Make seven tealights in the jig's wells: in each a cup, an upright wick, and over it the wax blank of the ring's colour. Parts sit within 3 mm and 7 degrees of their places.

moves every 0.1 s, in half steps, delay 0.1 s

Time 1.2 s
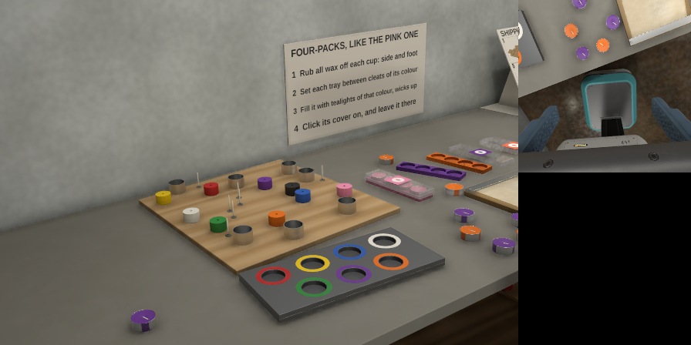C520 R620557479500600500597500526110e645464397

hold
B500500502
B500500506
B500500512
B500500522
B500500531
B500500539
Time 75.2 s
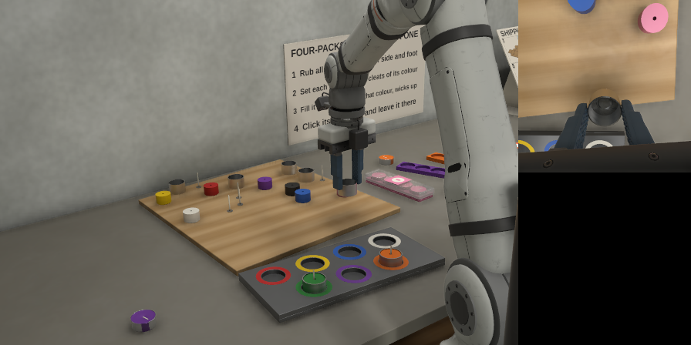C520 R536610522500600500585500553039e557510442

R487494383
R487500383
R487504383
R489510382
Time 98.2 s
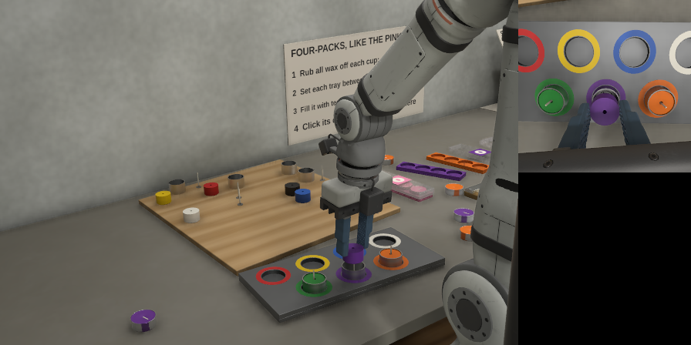C520 R530617466494599508585501553034e569501398

R500520500
R500518500
R500516500
R500512500
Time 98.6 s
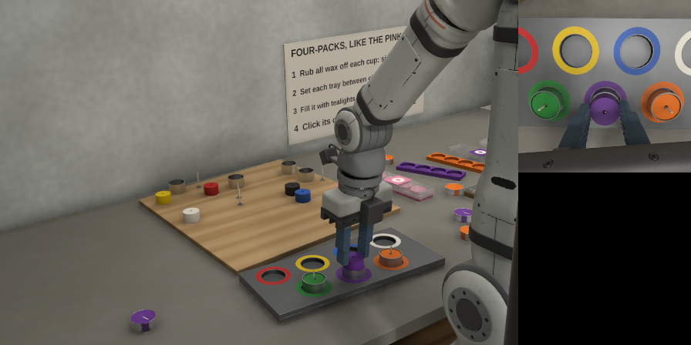C520 R530621466494599508585501553034e568501401

R500510500
R500506500
R500502500
hold
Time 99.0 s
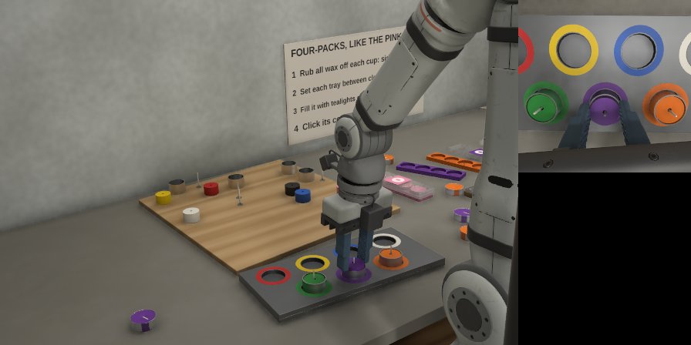C520 R530623466494599508585501553034e567501402

hold
R500500500500502500510
hold
hold
hold
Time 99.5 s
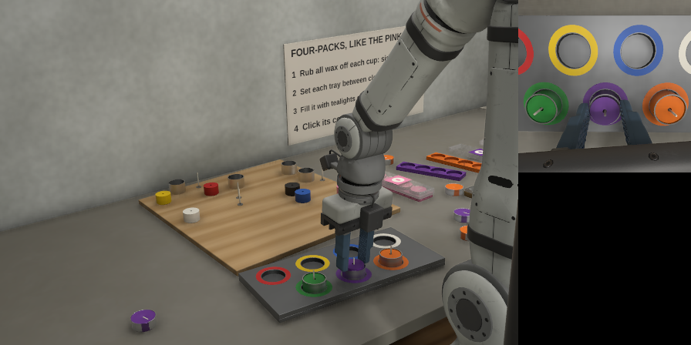C520 R530623466494599508585501552041e567501402

hold
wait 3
R500494500500500500507
R500488500
R500478500
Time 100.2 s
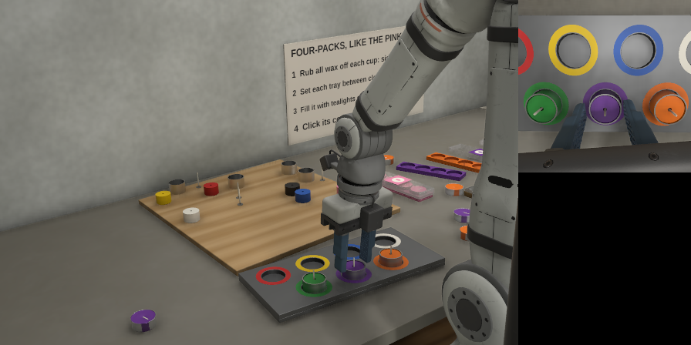C520 R530622466494599509585501552044e567501401

R501470502
R499466509
R498468518
R497474537
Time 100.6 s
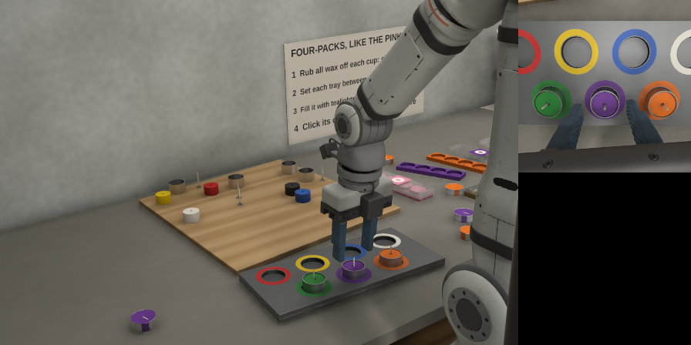C520 R530617467494599509585501553051e569501398

R495480560
R493490582
R490496596
R491500604
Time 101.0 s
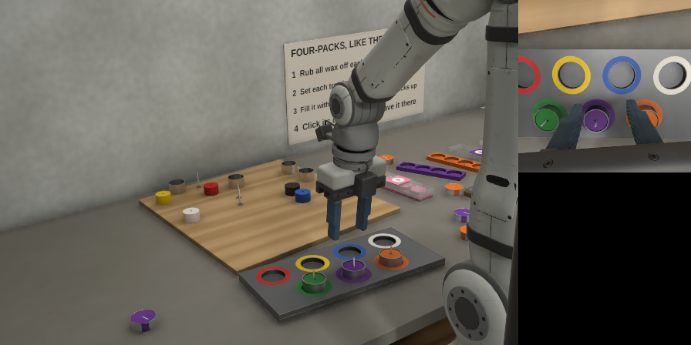C520 R529613478494599508585501553051e566501405

R490500607
R490500607
R490500607
R490500607
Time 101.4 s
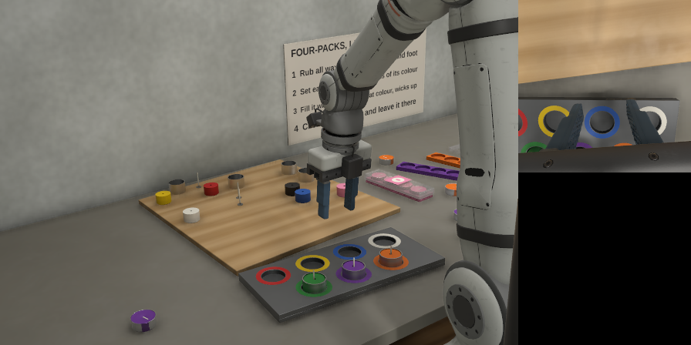C520 R526613502494600508585501553051e557505428

R492500606
R492500606
R490500607
R490500607502500499500
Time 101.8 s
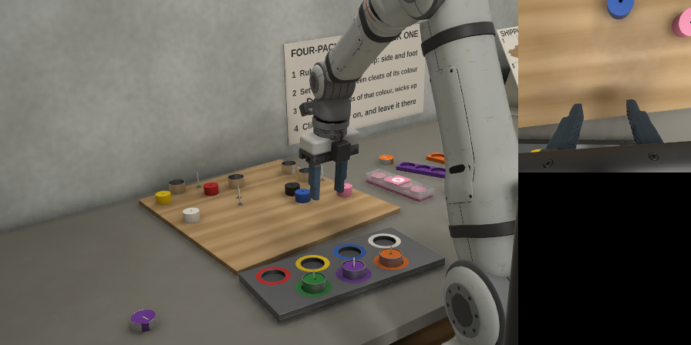C520 R524613525494599508585501553051e553512445

R490498607
R491498604
R492500606
R490502607
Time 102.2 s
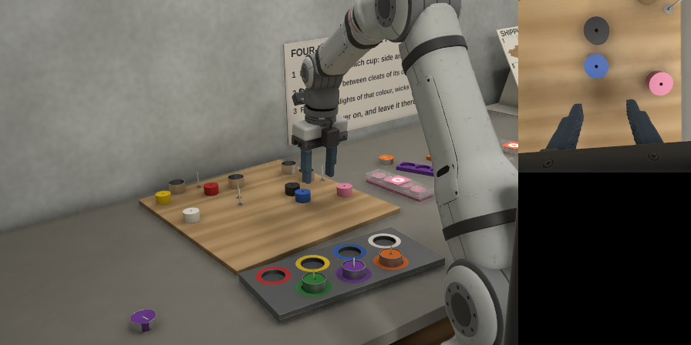C520 R522612544494600508585501553051e551519457

R490502607
R489502605
R492504600
R493508586
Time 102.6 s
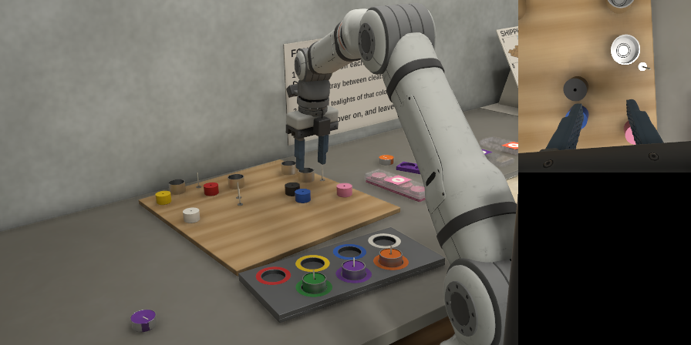C520 R520613568494600508585501553051e547539478

R494512569
R497510546
R497510527
R498508511
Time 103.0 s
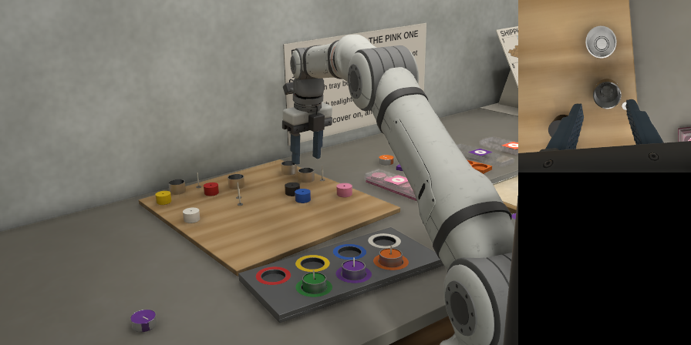C520 R519615581494600508585501553051e546552487

hold
R500502500
R500500500
hold
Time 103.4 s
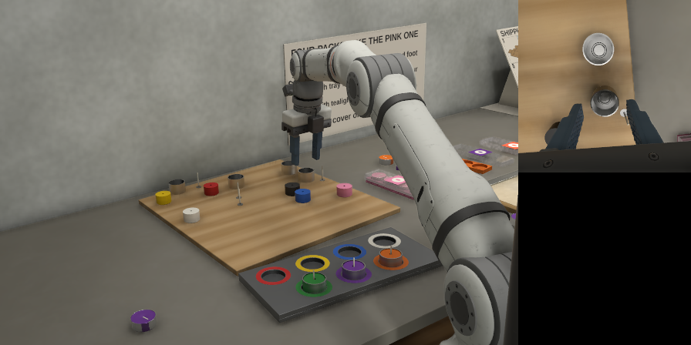C520 R518616582494599508585501553051e545552488

hold
R500508500500500500497
R500516500
R500522500
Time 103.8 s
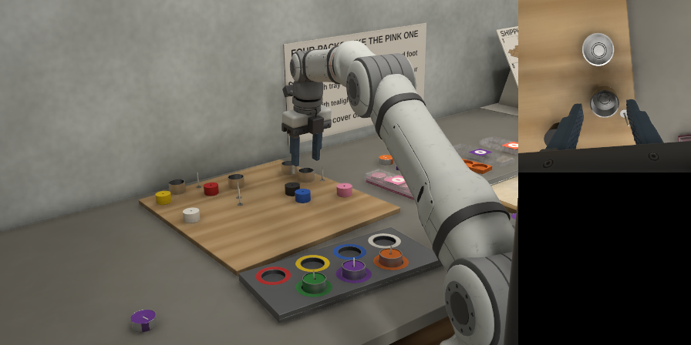C520 R518617582494599509585501553051e545552488

R499524498
R499524498
R500520500
R502514499
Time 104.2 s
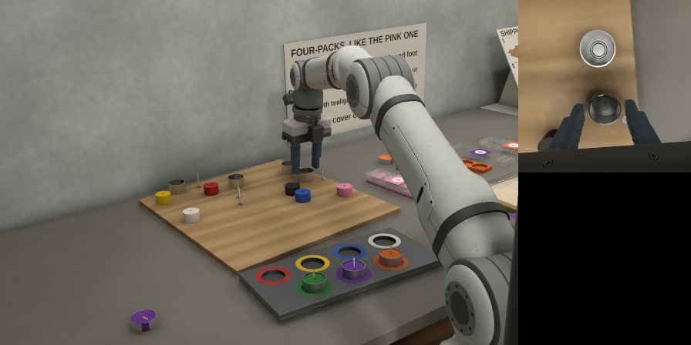C520 R518622582494599509585501553048e545553488

R502510499
hold
hold
hold
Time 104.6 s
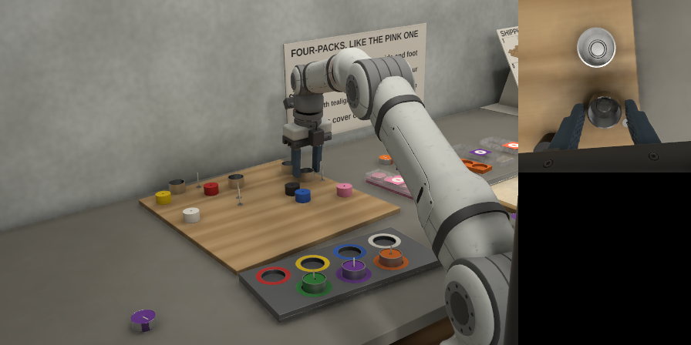C520 R518624582494599509585501553048e545553488

hold
R500500500
R500500500500500500497
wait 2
R500500500500500500497
hold
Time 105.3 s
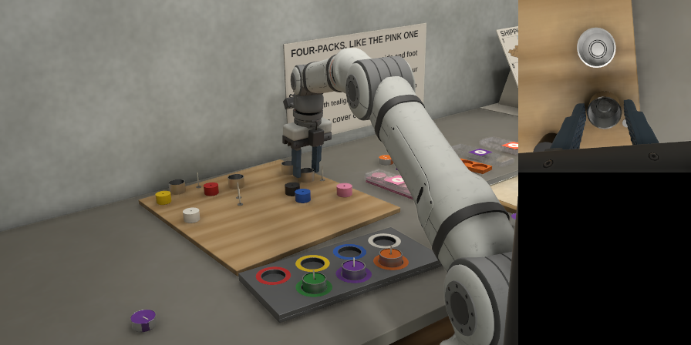C520 R518624582494599509585501553042e545554488

R500498500500500500497
hold
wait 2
R500500500500500500509
hold
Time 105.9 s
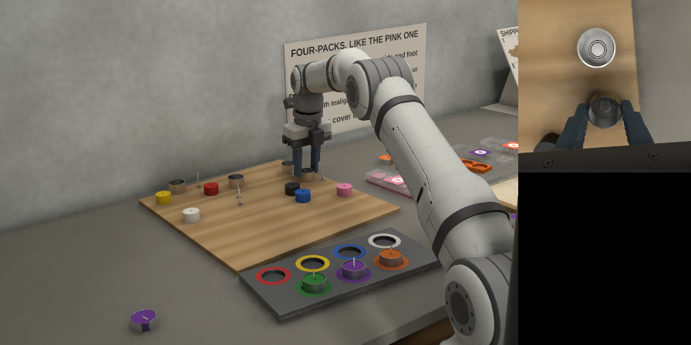C520 R518624582494599508585501553039e545554488

hold
hold
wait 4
R499500498500500500497
R499500498500500500496
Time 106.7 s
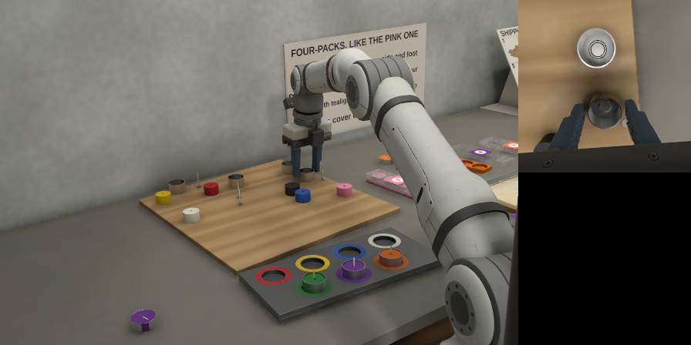C520 R518624582494599508585501553048e545554488

hold
R500498500500500500497
hold
R502500499500500500497
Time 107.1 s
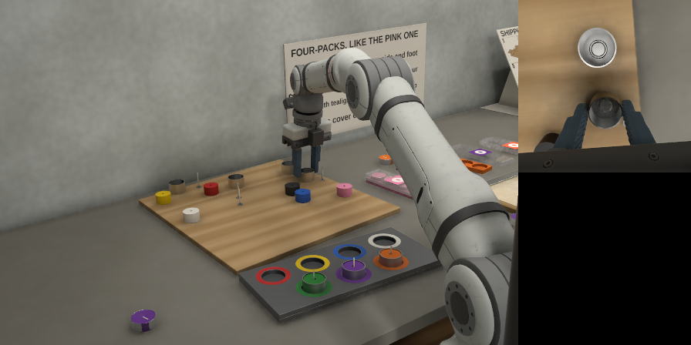C520 R518624582494599508585501553041e545554488

hold
hold
R500500500
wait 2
R500494500
R500486500500498500500
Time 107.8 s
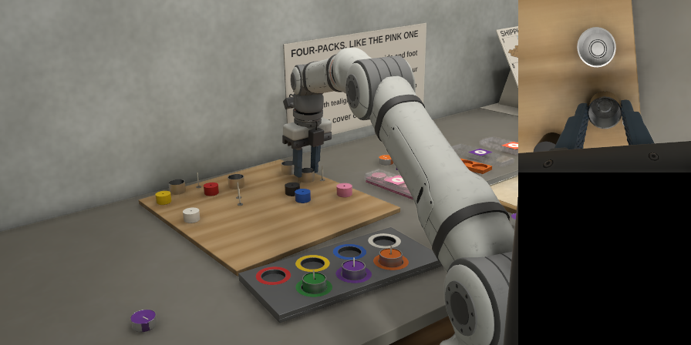C520 R518624582494599508585501553038e545553488

R500474500
R500466500
R500460496
R505458490
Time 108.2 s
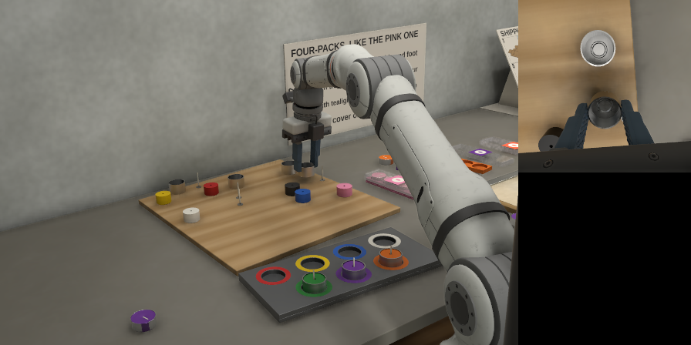C520 R518619582494599508584501554038e545552488

R509458473
R515460456
R523466433
R529476416
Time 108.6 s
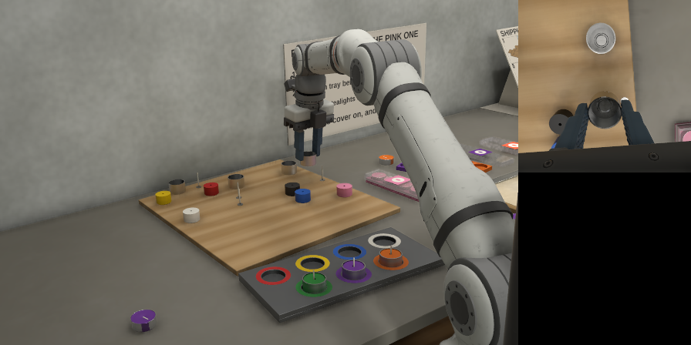C520 R520611577494599508584500554038e547544483

R532488406
R533494402
R534498399
R536500398
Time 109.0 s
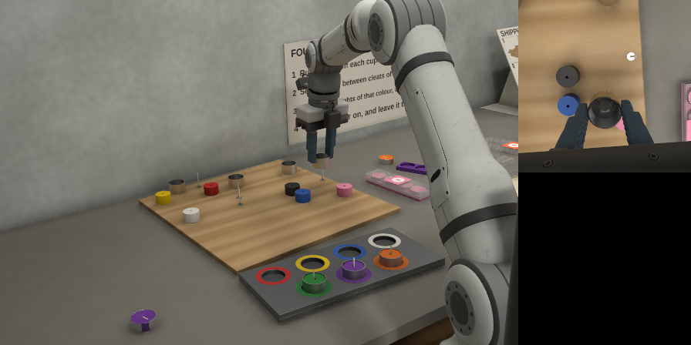C520 R526608559494599509584500554038e552526467

R534500401
R534500401
R534500399
R534500399
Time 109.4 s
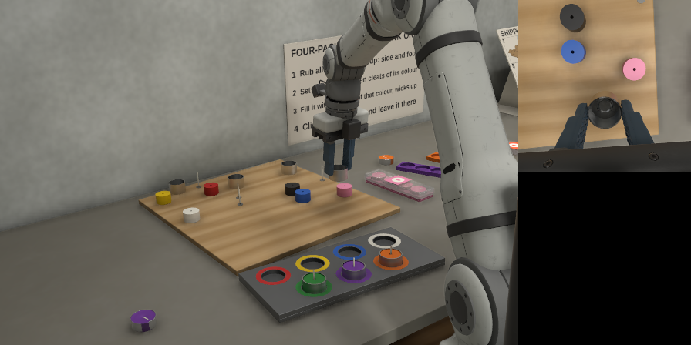C520 R535609535494599509585500553038e557511446

R534500401
R534502401
R533508402
R531514404
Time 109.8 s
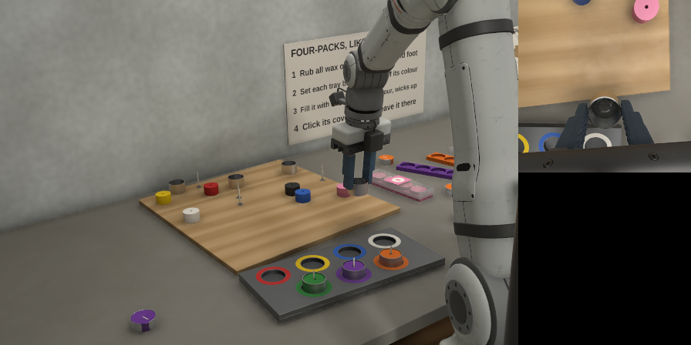C520 R541609517494599509585500553038e561506433

R531520413
R527524425
R518528446
R510528466
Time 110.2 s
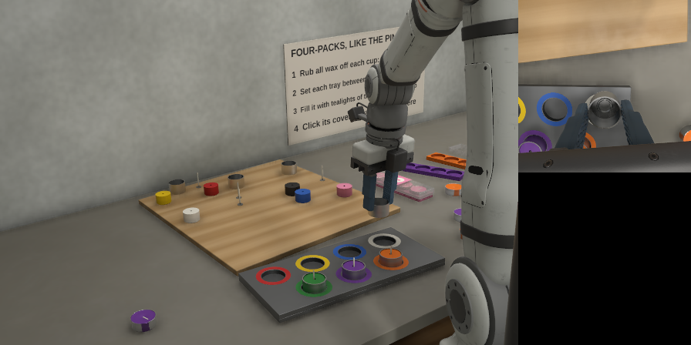C520 R548613499494599509585500553038e564503419

R505526485
R502524495
R500518500
R500512500
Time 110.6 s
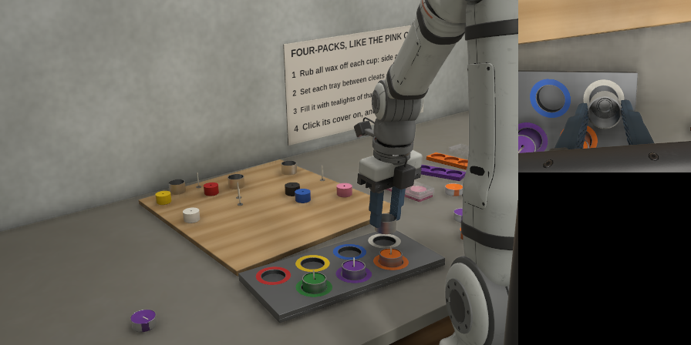C520 R549619495494599508585500553038e564503418

hold
hold
hold
R500506500
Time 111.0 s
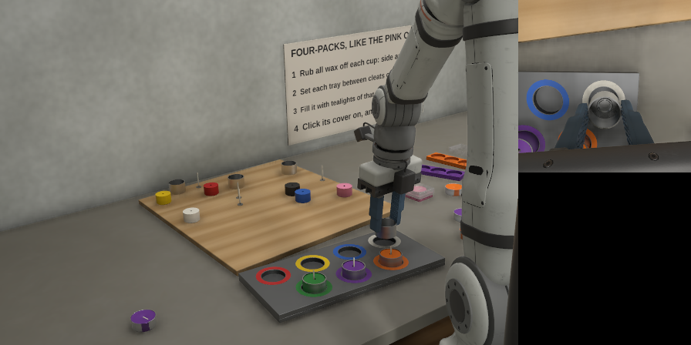C520 R549620495494599508585500553038e564503419

R500512500
R498516501
R498516501
R500516500
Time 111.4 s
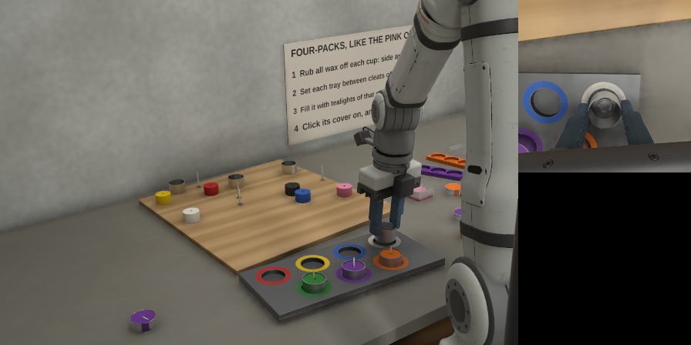C520 R549623495494599508585500553038e564503421

R500514500
R500510500
R500508500
hold
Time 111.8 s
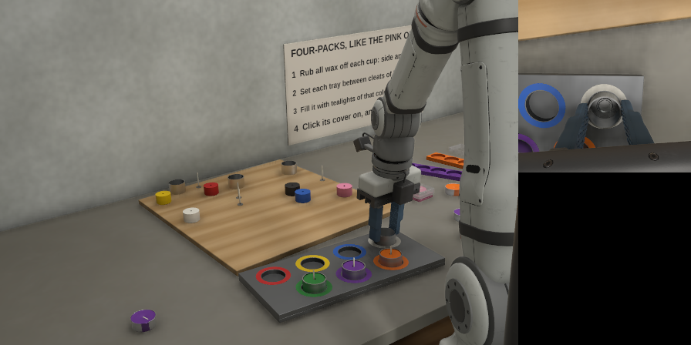C520 R549625495494599508585500553038e563503423

hold
hold
R500500500500500500510
hold
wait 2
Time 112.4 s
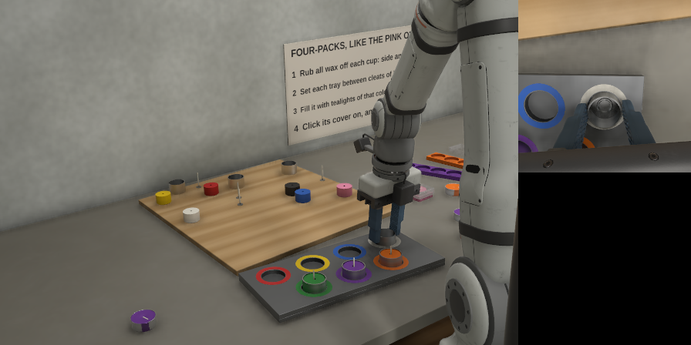C520 R549626495494599508585500553048e563504424

hold
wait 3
R500494500
R500486500
R500476500
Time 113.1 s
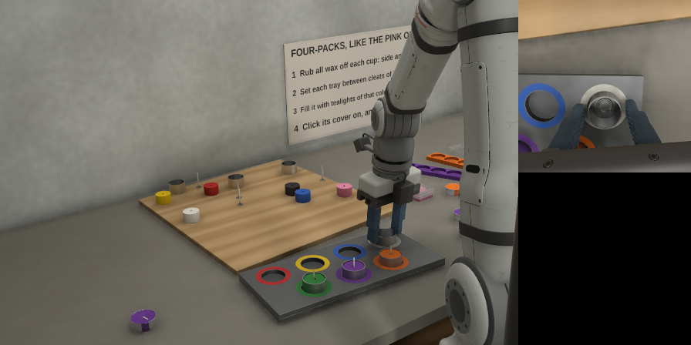C520 R549625495494599508585500553048e563503423

R500468500
R498462507
R496462519
R490466540
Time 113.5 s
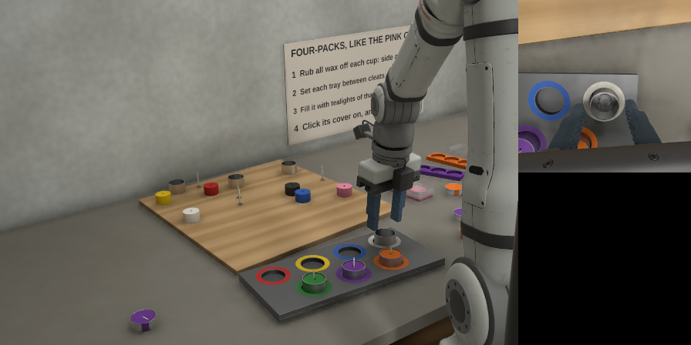C520 R549618496494599509585500553048e564503419

R485472562
R481480583
R478490599
R475496608
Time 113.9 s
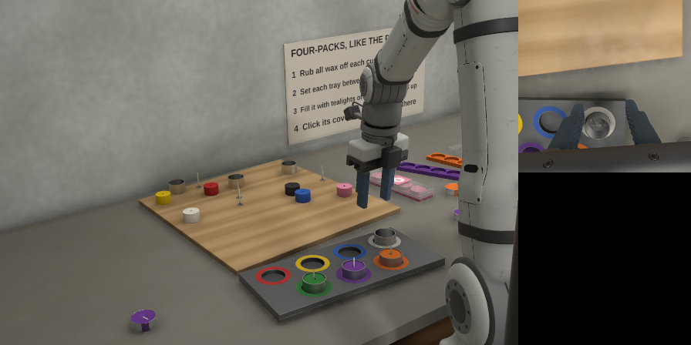C520 R545613509494599508585501553048e563504426

R474500611
R474500611
R474500609
R474500609
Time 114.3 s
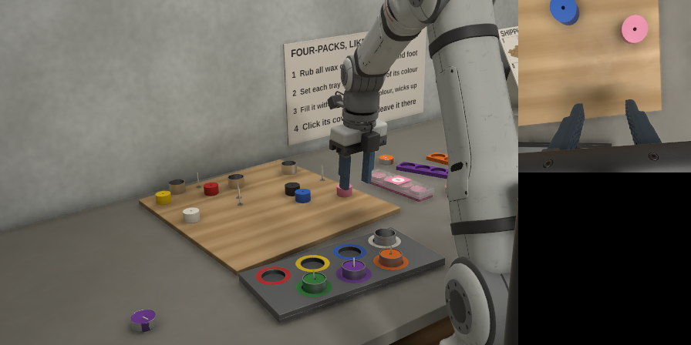C520 R540612532494600508585501553048e559511445

R474500609
R474500611
R474500611
R475504608
